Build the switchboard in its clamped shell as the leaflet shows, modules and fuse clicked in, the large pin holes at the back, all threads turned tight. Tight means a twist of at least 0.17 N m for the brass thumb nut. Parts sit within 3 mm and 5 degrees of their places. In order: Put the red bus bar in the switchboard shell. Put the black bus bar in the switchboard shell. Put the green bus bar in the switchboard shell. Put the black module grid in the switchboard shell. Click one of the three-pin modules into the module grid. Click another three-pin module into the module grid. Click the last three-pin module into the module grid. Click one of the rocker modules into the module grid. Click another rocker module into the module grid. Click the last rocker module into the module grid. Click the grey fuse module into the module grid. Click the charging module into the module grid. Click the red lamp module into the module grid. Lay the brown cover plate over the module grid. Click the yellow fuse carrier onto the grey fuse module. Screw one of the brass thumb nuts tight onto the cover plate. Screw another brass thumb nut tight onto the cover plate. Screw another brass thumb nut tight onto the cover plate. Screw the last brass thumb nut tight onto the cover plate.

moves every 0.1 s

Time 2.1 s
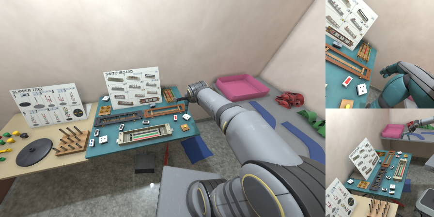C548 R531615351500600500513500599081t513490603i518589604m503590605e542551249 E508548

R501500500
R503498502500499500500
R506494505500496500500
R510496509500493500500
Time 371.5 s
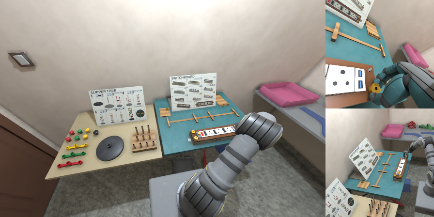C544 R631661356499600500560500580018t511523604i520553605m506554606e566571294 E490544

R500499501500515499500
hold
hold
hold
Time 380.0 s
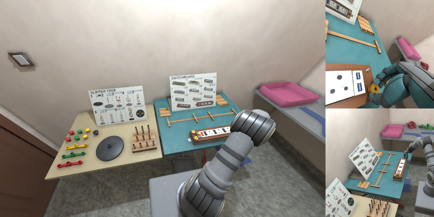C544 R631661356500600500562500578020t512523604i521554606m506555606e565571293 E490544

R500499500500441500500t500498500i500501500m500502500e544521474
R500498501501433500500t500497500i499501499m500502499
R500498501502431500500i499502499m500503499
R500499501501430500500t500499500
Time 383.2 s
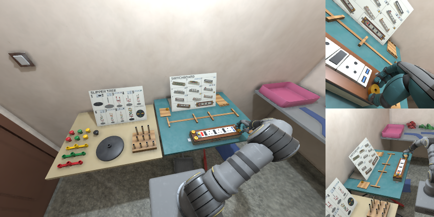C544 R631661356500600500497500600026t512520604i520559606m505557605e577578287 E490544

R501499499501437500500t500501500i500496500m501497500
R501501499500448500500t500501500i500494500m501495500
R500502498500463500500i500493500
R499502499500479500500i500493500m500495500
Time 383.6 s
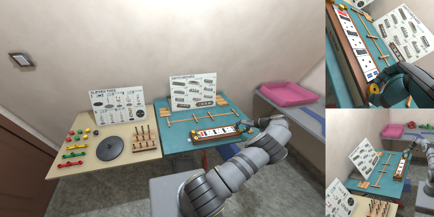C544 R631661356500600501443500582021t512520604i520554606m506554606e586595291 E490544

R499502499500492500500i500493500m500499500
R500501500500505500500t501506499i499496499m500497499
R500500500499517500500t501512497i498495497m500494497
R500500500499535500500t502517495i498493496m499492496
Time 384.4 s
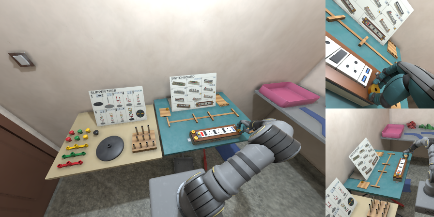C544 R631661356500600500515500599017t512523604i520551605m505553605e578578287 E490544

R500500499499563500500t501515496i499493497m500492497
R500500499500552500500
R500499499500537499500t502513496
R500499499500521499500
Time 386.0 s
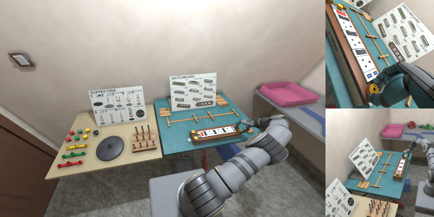C544 R631660356500600500444500583020t513520605i520553606m505553606e586595290 E490544

R499502498500491500500t500505499i500497499m500498499
R500502498500504500500t501511498i499495498m500496498
R500501499500516500500t501517495i498493497m500493496
R500500499499534500500t502517495i498491497m499492496
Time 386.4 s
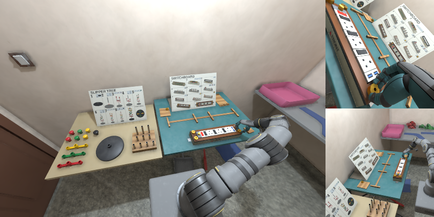C544 R631661356500600501449499586017t512523604i520553605m506552605e587595290 E490544

R500500499499549500500
R500500499499560500500t502513496i499492497m499493497
R499500499500564500500t502515496
R499501499500565500500i498491497
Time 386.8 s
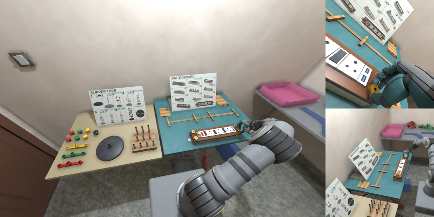C544 R631661356500600500516500599017t512523604i521552605m504552605e579578286 E490544

R499501499500563500500
R499500499500551500500m500492497
R499500499500537499500
R499500500500521499500
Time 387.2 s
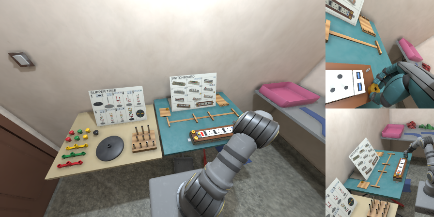C544 R631661356500600500567500575017t512524604i521553606m504553605e565571293 E490544

hold
R500500500
hold
hold
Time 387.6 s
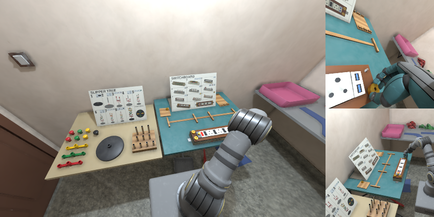C544 R631661356500600501570499571017t512524604i521553606m504552605e562571296 E490544

R499500500499492500500t501507498i499495498m500496498
R499499500499482501500t499500500i500499500m500501500
R499499500499464501500t500499500i500501500
R499499500500448500500t499498500i500501500m500501500
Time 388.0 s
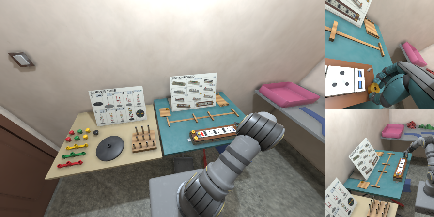C544 R631661356500600499551501586020t512523604i521556606m504554605e567571292 E490544

R499499501501438500500t500497500i500502500m500502500e545527475
R499498501502433500500t500497500i500502500m500502500
R499498502502432501500i499503500m500503500
R501499500501435501500t501504500i499495499m501497500
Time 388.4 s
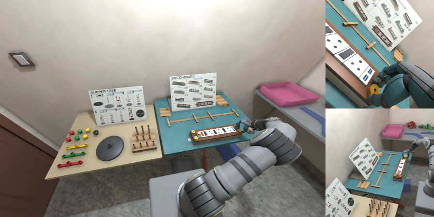C544 R631660357500600500477500597025t512520604i521558606m504557605e581582286 E490544

R501500499501447501500t500501500i499493499m501495500
R500502498500462500500
R499502499500478500500t500499500i500499500m501495500
R499502499500491500500t500504499i500499499m500498499
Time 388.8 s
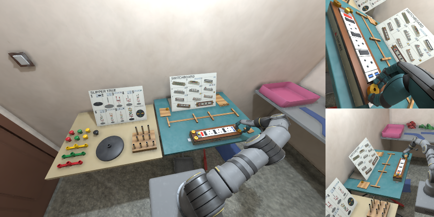C544 R631660356500600500439500579020t513521604i520553605m505553606e587598291 E490544

R500501499500504500500t501511498i499496499m500496498
R500501499500516500500t501517495i499493498m499493496
R500500500500534500500t501517495i499493498
R500500500500550500500i499492497m500491496
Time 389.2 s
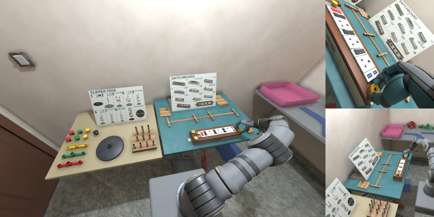C544 R631661356500600500459500591017t513524604i520552605m505553605e586592289 E490544

R500500500500561500500i499492498
R499501500499565500500
R499501499499566500500i498493498
R499502499499564500500
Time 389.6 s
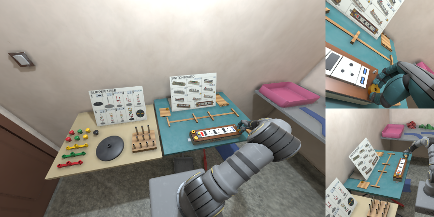C544 R631661356499600499533501594017t512524604i520552605m506554605e576575286 E490544

R500501499500553500500
R500500500501538499500t503515496
R500500500501521499500
R500500500500508499500t502511497i499494498m499492497
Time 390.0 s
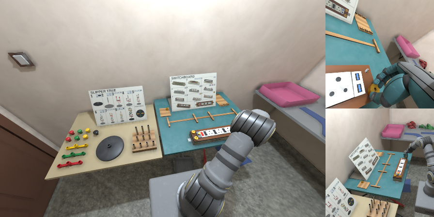C544 R631660356500600501569500572017t512525604i520553605m506554605e564570295 E490544

R500500500499495500500t500504499i500498499m500497499
R499500500499483500500t499499500i500501500m500501500
R499500500499465500500t499499500i500501500m500502500
R499499500500449500500t499498500i500502500m500502500e541516470
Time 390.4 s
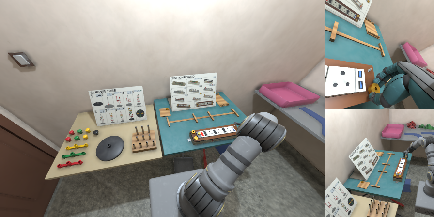C544 R631661356500600499551501586021t512523604i520555606m506556606e568571291 E490544

R500498501501438500500t499497500i500502500m500502500
R501498501502434500500t499497500i500502500m500502500
R501498501502433500500t500498500
R501499500501435500500t501503501i500496500m500496500
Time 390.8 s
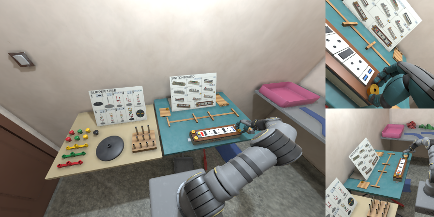C544 R631660356500600500477500597025t512520604i520557606m506558606e582582286 E490544

R500500499501447500500t501505501i500494500m500494500
R499502499500462501500t501505500
R499502499500478501500t501500500i499496500m500494500
R499502499500491500500t500503499i499497499m500498499
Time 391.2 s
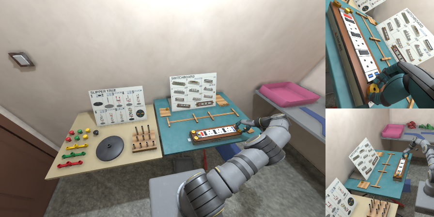C544 R631660356500600500439499579019t513522605i521554606m506553606e588598291 E490544

R500502499500504500500t500510498i499494498m500496498
R500501499500517500500t501517495i499492497m499494497
R500501500500535500500t501519494i498490497m499492496
R499501500499550500500
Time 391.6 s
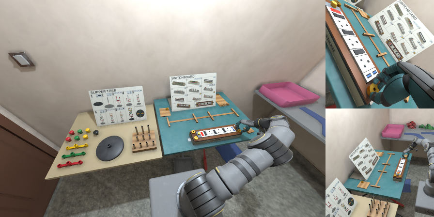C544 R631660356500600501459499591014t511526604i520552605m505551605e587592289 E490544

R499502500499561500500t503513497i498492498m500494498
R499503499499566501500t502506499i499496499m500497499
R499504499500567500500t503507498
R498504498500565500500t503509497i499496498m500496498
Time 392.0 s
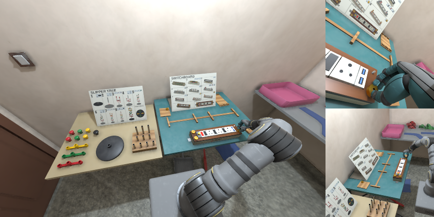C544 R631660357500600500533500594010t511529604i520550605m505551605e576575286 E490544

R498504499500553500500
R498503499500538500500t503510497i499494498m500494498
R499503500500522500500t503511496
hold
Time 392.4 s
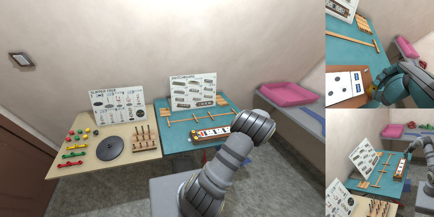C544 R631660356500600500569500572009t511529603i519550605m505552605e564570295 E490544

hold
hold
hold
R498503500500492501500t503512496i499494498m500493497
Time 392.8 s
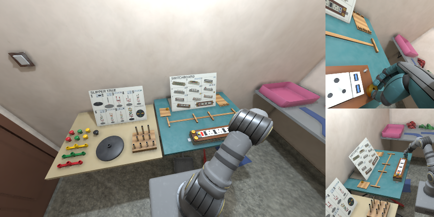C544 R631660356500600500570499571009t511529603i519550605m505551605e563570296 E490544

R498503500499482501500t502507498i500498499m500497498
R498503500499465501500t502498500i500504500m500503499
R498503501499449500500t501491501i501509501m500507500
R498502501501438500500t501489501i501509501m501508500e545528475
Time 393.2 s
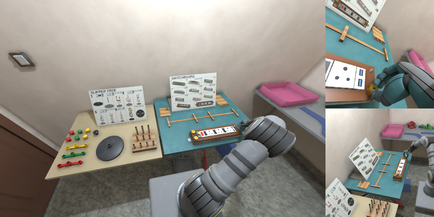C544 R631660356500600499534501594014t512528603i519553604m505555605e572572288 E490544

R499502501501434500500t501487502i501510502m501506501
R500502500501433500500t500487502
R501500500501435500500t500498501i500497500m500498501
R500500499501447501500t500503500i500493499m500495500
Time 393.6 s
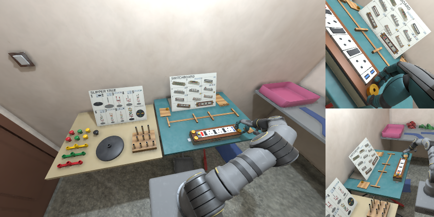C544 R631660356501600500459500591029t513517605i520559606m506559606e584587287 E490544

R500502498500462501500t500504500
R499502499500479501500i500494500m500494500
R499501499500492500500i500498500m500495500
R500501500500505500500t500504499i499500500m500499499
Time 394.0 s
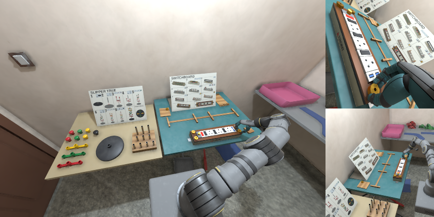C544 R631661356500600500438500578021t513520605i520553605m506554606e588600291 E490544

R500500500500517500500t500509498i499498499m499497498
R500500500500535500500t501515496i499495498m499495497
R500499500500551500500t501516496i499493498m499492497
R499499500500562500500i499493498m500493498
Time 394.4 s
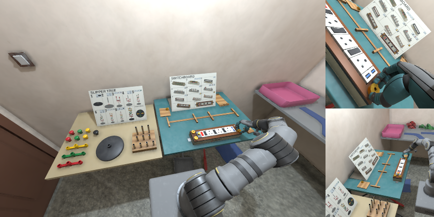C544 R631661356500600500476500597018t512523604i520553605m505553604e585588287 E490544

R499499500500565500500i499492498m500493498
R499500499499566500500
R499501499499564500500t503515495
R499500499500553500500
